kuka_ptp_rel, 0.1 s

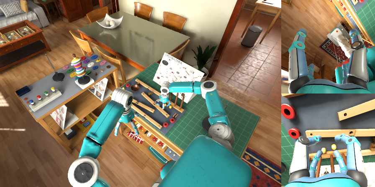R joints 62 71 -77 82 -89 70 -103, 490 -452 90, 1 0 -100, 59 -81 1, 50, tips 0 -32 123, 32 0 123, 0 32 123, -32 0 123. L joints 114 25 -68 74 -68 102 -14, 419 -14 428, 0 0 -100, -1 -100 0, 126, tips 0 73 123, 73 0 123, 0 -73 123, -73 0 123. Torso joints 490. Base. Camera 82 225 1133, 46 -47 -76, -73 -68 -2

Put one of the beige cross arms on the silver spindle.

R: PTP_REL {A1 -0.26, A2 -0.65, A3 -0.14, A4 -0.14, A5 -0.35, A6 -0.33, A7 -0.04}
R: GRIP(50.1)
L: PTP_REL {A1 -0.01, A2 -0.02, A3 -0.01, A4 -0.07, A5 -0.01, A6 0.01, A7 -0.06}
